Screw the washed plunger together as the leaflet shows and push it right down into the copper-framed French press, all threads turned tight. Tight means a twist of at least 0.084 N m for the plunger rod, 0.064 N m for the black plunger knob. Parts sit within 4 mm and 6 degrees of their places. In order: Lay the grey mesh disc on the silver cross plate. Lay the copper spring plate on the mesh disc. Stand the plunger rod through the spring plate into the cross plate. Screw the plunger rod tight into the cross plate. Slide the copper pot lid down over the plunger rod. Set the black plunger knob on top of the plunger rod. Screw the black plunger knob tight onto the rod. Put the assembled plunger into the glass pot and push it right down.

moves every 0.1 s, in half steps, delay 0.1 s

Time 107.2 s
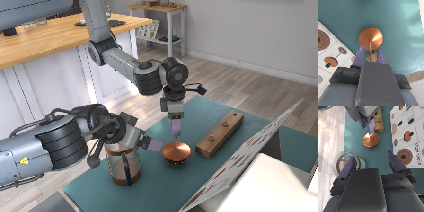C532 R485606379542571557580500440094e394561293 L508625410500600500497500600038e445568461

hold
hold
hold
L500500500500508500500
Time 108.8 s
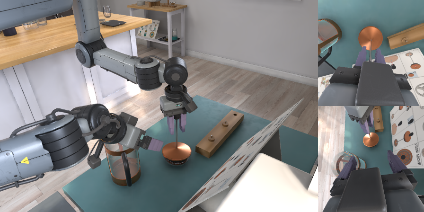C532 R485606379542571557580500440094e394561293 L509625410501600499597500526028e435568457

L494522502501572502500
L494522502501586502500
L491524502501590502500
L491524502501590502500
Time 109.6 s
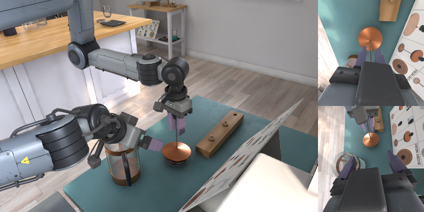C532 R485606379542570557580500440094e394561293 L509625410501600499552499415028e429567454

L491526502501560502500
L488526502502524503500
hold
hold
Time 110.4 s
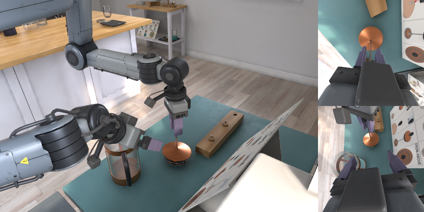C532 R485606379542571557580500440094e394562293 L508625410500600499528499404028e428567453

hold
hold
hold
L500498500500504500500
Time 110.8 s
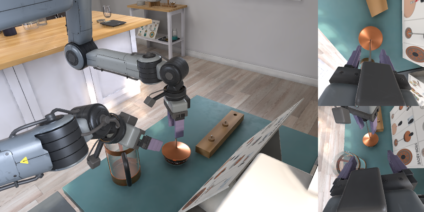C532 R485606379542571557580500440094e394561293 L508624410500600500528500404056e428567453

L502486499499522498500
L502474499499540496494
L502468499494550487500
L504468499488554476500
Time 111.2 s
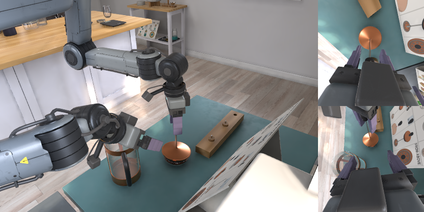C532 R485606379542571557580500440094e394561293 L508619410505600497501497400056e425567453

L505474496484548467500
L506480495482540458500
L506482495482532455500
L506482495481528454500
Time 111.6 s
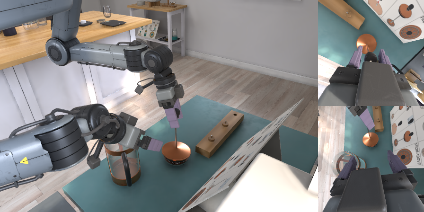C532 R485606379542571557580500440094e394561293 L509614409530593480467490406050e409561454

L508482497484526451500
L506484498486526450500
L504484499488522453500
L503486498490516462466
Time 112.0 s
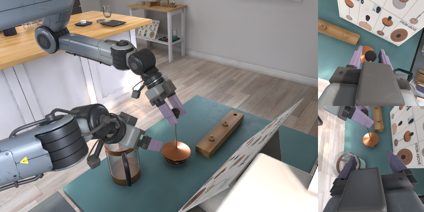C532 R485606379542570557580500440094e394561293 L511610408555574462447496415050e400552466

L502492496494510477500
hold
L500500500
hold
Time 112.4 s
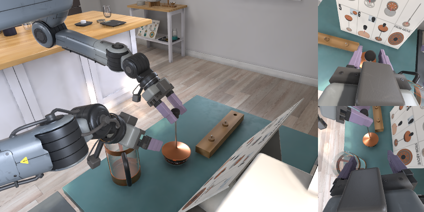C532 R485606379542571557580500440094e394561293 L511609408561567458443500418042e398550468

hold
hold
hold
L500498500
L500478500
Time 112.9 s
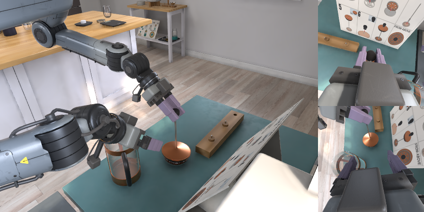C532 R485606379542571557580500440094e394561293 L511609408561567458443500418028e398550468

L500456500
L502448499
L502450499
L500468500
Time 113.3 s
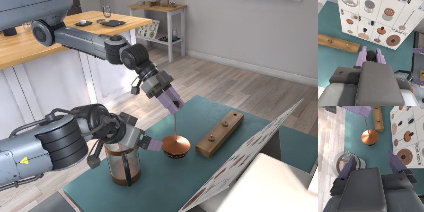C532 R485606379542571557580500440094e394561293 L511599408561568458443500418028e397549470

hold
hold
hold
B498500501
B490498506
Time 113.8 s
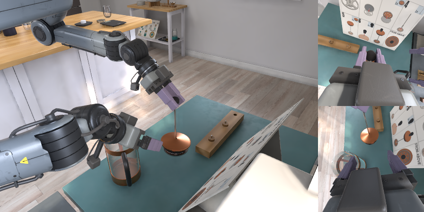C532 R485606379542571557580500440094e393561293 L511598408561567458443500418028e397549470

B475495514
B461492522
B454490526
B454490526
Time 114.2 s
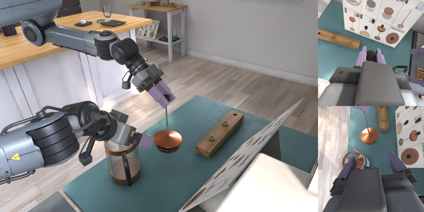C532 R470606386539571559584500445094e384561294 L494598416563568462448500414028e377549471

B462491522
B476495514
hold
hold
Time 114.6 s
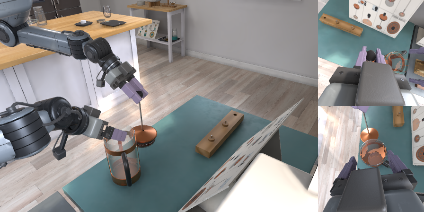C532 R457607390536571561586500449094e377561295 L480598422565568465452500412028e361549471

hold
hold
hold
hold
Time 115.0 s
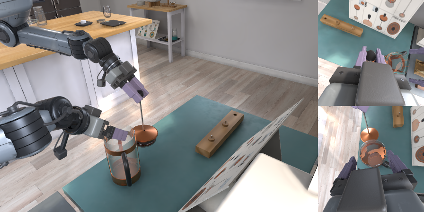C532 R459606390536571561586500449094e377561295 L482598422565567465452500412028e362549471

hold
hold
R484502502500514500500 L504472499499514506500
R468504505500526500500 L510446497500530510500
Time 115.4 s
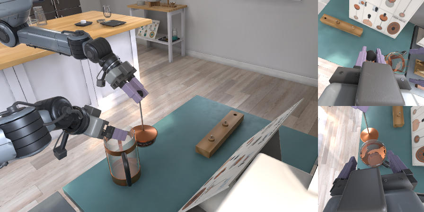C532 R459606390537570560585500448094e374562295 L481597421564568463451499413028e365549476

R459504510502530499500 L514434504502538512500
R461504506503532498500 L512434503500540513500
R461504503502532496500 L512432503497540512500
R466504502502528496500 L511432504496540511500
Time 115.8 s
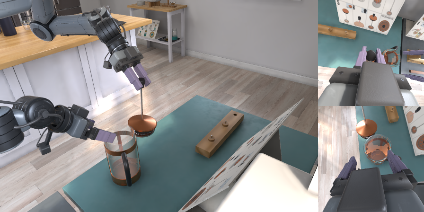C532 R449607391552569550569500427094e357560299 L484581421543572446426493433028e397549503

R478504502502518499500 L508432504493540508500
R494500499 L508432501491540507500e605444557
L507438492491540507500e597436551
L501448482489540506500e589432541
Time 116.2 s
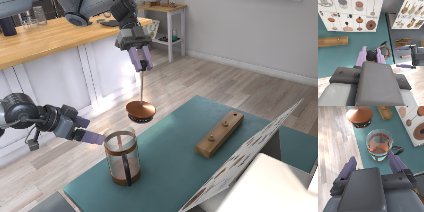C532 R446608391557568546563500422094e352559302 L486567421520571432410485459028e421537517

L491464466489540506500e583444524
L482478458491540507500e578472499
L478488446491540507500e576494480
L474498439489540506500e576500470
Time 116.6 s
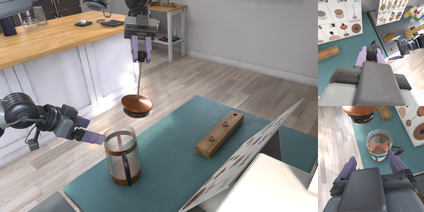C532 R446608391557568546563500422094e352559302 L483562413497566425403479485028e439530517

L473500437488538507500e571502467
L473498440486536508500e567504462
L476498445485532507500e556508461
L481498454484526505500e540516460
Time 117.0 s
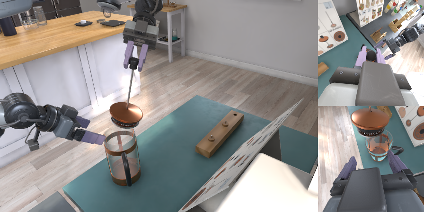C532 R446608391557568546563500422094e352559302 L476562398469557424405474519028e453531509

L488498472490516503500e523512474
L494500489497508502500e513500490
Le506494501
L500498500498500501500
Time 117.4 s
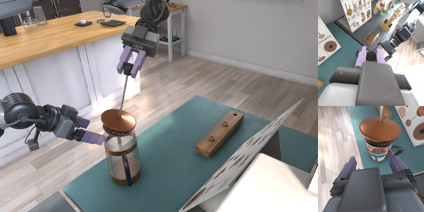C532 R446608391557568546563500422094e352559302 L475562394462553424408474528028e457532506

hold
hold
hold
hold
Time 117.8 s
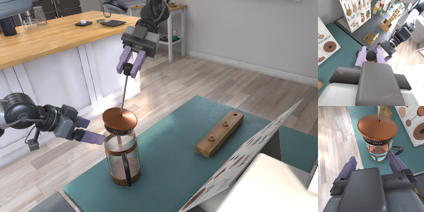C532 R446608391557568546563500422094e352559302 L475562394462553424407474528028e457532506

L505508493499500508500
L508516488499500511500
L505518491499500508500
L502516499
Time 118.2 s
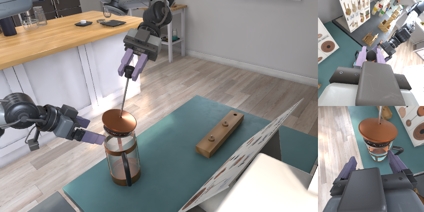C532 R446608391557568546563500422094e352559302 L476565392460550423409470528028e458534503

L500514503
L501512502500500500500
L502510499500500497500
L500508500502500496500
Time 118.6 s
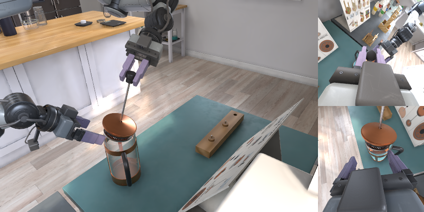C532 R446608391557568546563500422094e352559302 L476568392460550423409470528028e457535503

L493504501502500493500
L487500500501500489500
L482498499502500483500
L478498497502500483500
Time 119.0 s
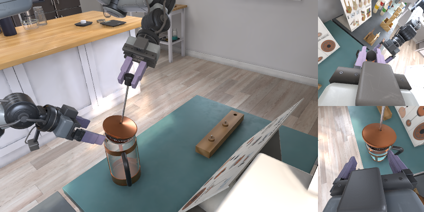C532 R446608391557568546563500422094e352559302 L473569392463554424407476527028e455534505

L475498497502500483500
L473498498502500483500
L473498498502500483500
L473500498502500483500
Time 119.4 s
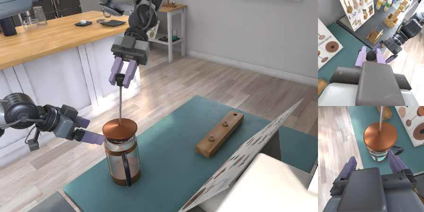C532 R446608391556568546563500422094e352559302 L468569391471559425404488527028e452533508

L475504497502500486500
L479504499501500489500
L489502499
L497500500
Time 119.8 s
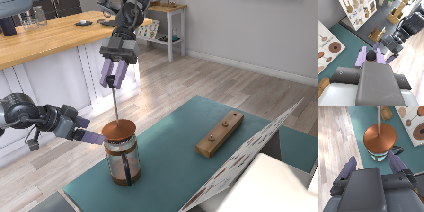C532 R446608391556569546563500422094e352559302 L463570391477563426404497527028e449533510

L500498500499502498500
hold
L500498500500500500500
hold
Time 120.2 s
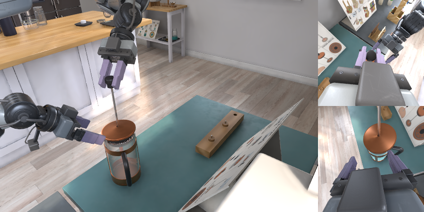C532 R446608391557568546563500422094e352559302 L462570391477563426404498527028e449533510

hold
hold
L494500499502500499500
L490504497503500498500
L493510498503500498500
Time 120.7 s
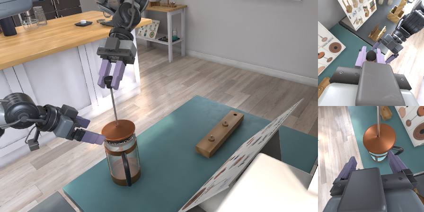C532 R446608391557568546563500422094e352559302 L461570390478564426404498527028e449534510

L498514501
L498522501
L498530501
L500542500
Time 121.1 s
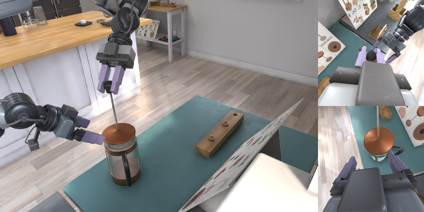C532 R446608391557568546563500422094e352559302 L461576390478565427404499527028e448535509

L501556502
L501566502
L501570502
L503572500
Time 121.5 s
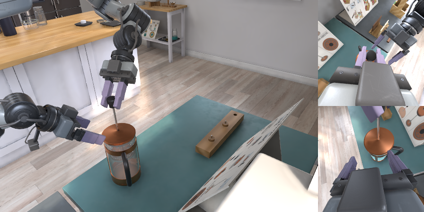C532 R446608391557569546563500422094e352559302 L461590390478564427404499528028e444539508

L503568500
L503558500
L501548502
L501534502
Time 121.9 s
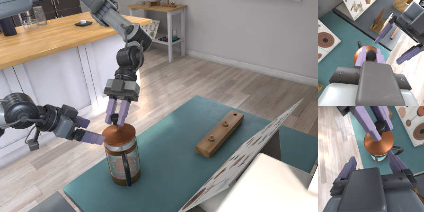C532 R446608391557569546563500422094e352559302 L462603390478564427404499527028e441544505

L500522500
L500510500
hold
hold
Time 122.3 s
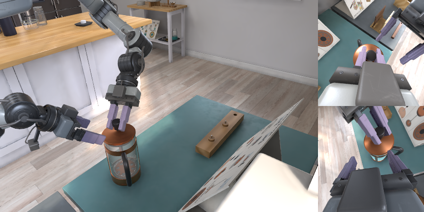C532 R446608391557568546563500422094e352559302 L462605390478564426404498528028e441544504

hold
L500500500500500500500
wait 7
R492484493 L500500500500500500532
R483468485 L501498504
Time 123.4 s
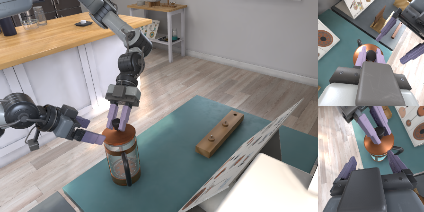C532 R445606391557568546563500422094e351559301 L462605390478564426404498528028e441544504

R478464482 L507488518502500499500
R479464483 L512472537
R482464487 L515456547
R483468485 L516448549
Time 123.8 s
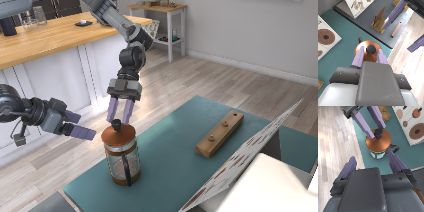C532 R441598387556568546563500422094e347555296 L464600397478565427404499527054e441538510

R488480489 L514444543
L512442541
L510446538
L509456531
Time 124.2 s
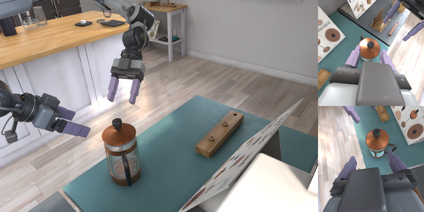C532 R439595385556568546563500422094e346553295 L467587407478565427404499527060e442526518

L505476516
hold
L499500498
hold
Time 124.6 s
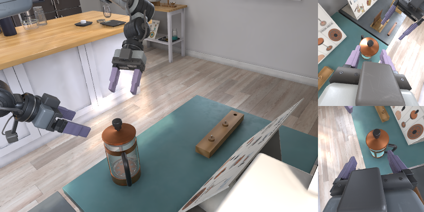C532 R439596385557568546563500422094e346553295 L467584409478565427404499527060e442523520

hold
hold
hold
hold
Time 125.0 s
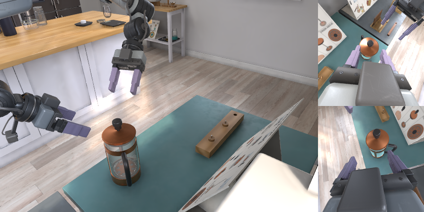C532 R439596385557568546563500422094e346553295 L467584409478565427404499528060e442523520

hold
hold
hold
hold
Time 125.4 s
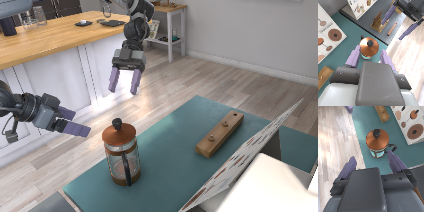C532 R439596385557568546563500422094e346553295 L467584409478565427404499528060e442523520

done
